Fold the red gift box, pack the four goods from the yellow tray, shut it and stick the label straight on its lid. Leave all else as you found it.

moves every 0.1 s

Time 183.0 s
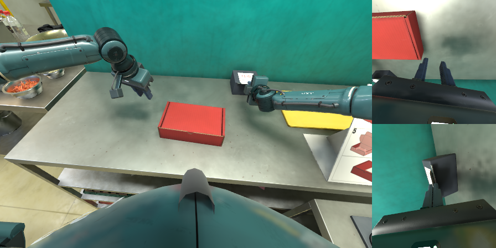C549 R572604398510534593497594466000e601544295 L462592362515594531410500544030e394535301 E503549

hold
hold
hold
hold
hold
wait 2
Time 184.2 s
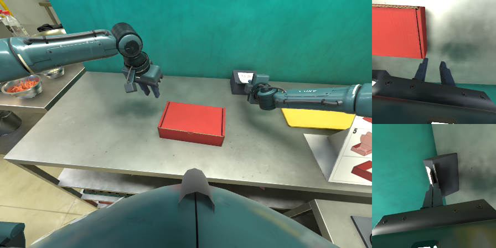C549 R572602397510536593496593465000e601542294 L470592365509597524406501534030e404534307 E503549

R500481493 L528501509491488503500
R500481491 L526502509492489503500
R496473483 L517502505495493501500
R490466475
R476474470e506481493
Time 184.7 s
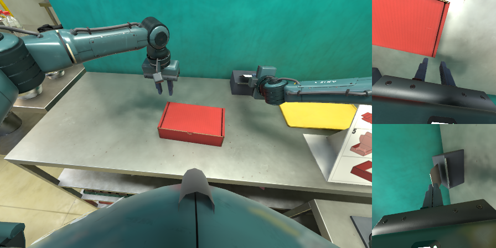C549 R570589389510536593496593465000e607533289 L480594368503599513402500518030e420534313 E503549

R465489469499501500500
R458499470499502500500
R457500471
R456502470500501500500e480502516
R456502470500502500500e476503518
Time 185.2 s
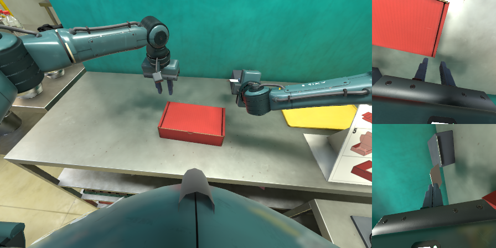C549 R549586374512536592495593464000e601531294 L480593368503599514402500519030e420534313 E503549

R455503470e472504519
R456503470500502500500e468508519
R456502470e466509518
R457502470500501500500e463508517
R456502470500501500500e459510516
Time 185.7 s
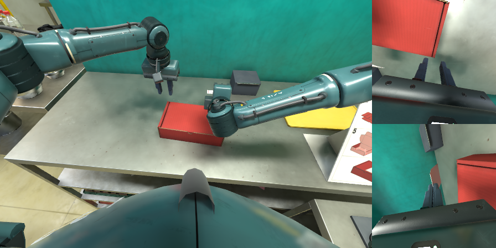C549 R526588358514536592495593464000e585534304 L480593368503599514402500519030e420534313 E503549

R456501470500502500500e456512515
R457503470500502500500e455515511 L500501500
R460502472e457512508
R475501482500501500500
R491501494
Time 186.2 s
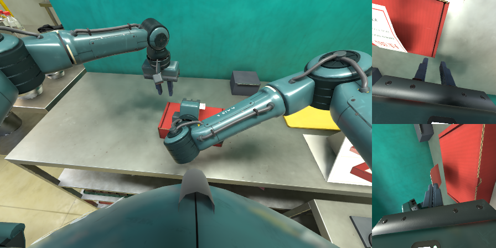C549 R506589344517536592494593464000e564540309 L480594368503599514402500519030e420534313 E503549

hold
hold
hold
R500500500
hold
